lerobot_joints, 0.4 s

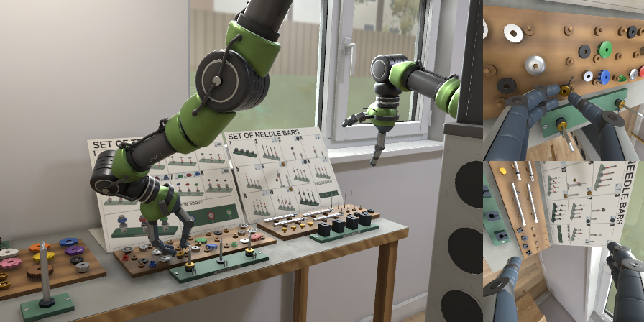R joints 5 -16 124 -5 -104 -5, 457 -266 256, 69 -8 -72, 72 4 69, 126, tips 0 -75 146, 12 74 147, -12 74 147. L joints 33 19 43 45 -103 42, 451 322 44, 3 -34 -94, -12 -93 34, 12, tips 0 15 145, 12 -14 146, -12 -14 146. Torso joints 814. Base. Camera -420 669 423, 84 -50 -19, -51 -86 2
{"right_j1.pos": 5.1, "right_j2.pos": -15.5, "right_j3.pos": 123.9, "right_j4.pos": -4.8, "right_j5.pos": -104.1, "right_j6.pos": -4.8, "right_grip.pos": 100, "right_thumb_x.pos": 0.0, "right_thumb_y.pos": -74.9, "right_thumb_z.pos": 145.6, "right_index_x.pos": 11.5, "right_index_y.pos": 73.7, "right_index_z.pos": 146.7, "right_middle_x.pos": -11.5, "right_middle_y.pos": 73.7, "right_middle_z.pos": 146.7, "left_j1.pos": 33.2, "left_j2.pos": 19.3, "left_j3.pos": 42.9, "left_j4.pos": 45.1, "left_j5.pos": -102.9, "left_j6.pos": 42.1, "left_grip.pos": 10, "left_thumb_x.pos": 0.0, "left_thumb_y.pos": 15.1, "left_thumb_z.pos": 145.2, "left_index_x.pos": 11.5, "left_index_y.pos": -14.0, "left_index_z.pos": 146.5, "left_middle_x.pos": -11.5, "left_middle_y.pos": -14.0, "left_middle_z.pos": 146.5, "t1.pos": 813.6, "forward.pos": 0.0, "left.pos": 0.0, "turn_left.pos": 0.0}

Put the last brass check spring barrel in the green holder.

{"right_j1.pos": 5.1, "right_j2.pos": -15.5, "right_j3.pos": 123.9, "right_j4.pos": -4.8, "right_j5.pos": -104.1, "right_j6.pos": -4.8, "right_grip.pos": 100, "right_thumb_x.pos": 0.0, "right_thumb_y.pos": -74.8, "right_thumb_z.pos": 145.6, "right_index_x.pos": 11.5, "right_index_y.pos": 73.6, "right_index_z.pos": 146.8, "right_middle_x.pos": -11.5, "right_middle_y.pos": 73.6, "right_middle_z.pos": 146.8, "left_j1.pos": 32.7, "left_j2.pos": 20.3, "left_j3.pos": 39.2, "left_j4.pos": 45.2, "left_j5.pos": -100.5, "left_j6.pos": 40.7, "left_grip.pos": 7, "left_thumb_x.pos": 0.0, "left_thumb_y.pos": 13.1, "left_thumb_z.pos": 145.3, "left_index_x.pos": 11.5, "left_index_y.pos": -12.3, "left_index_z.pos": 146.6, "left_middle_x.pos": -11.5, "left_middle_y.pos": -12.4, "left_middle_z.pos": 146.6, "t1.pos": 813.6, "forward.pos": 0.2, "left.pos": -0.1, "turn_left.pos": 0.0}
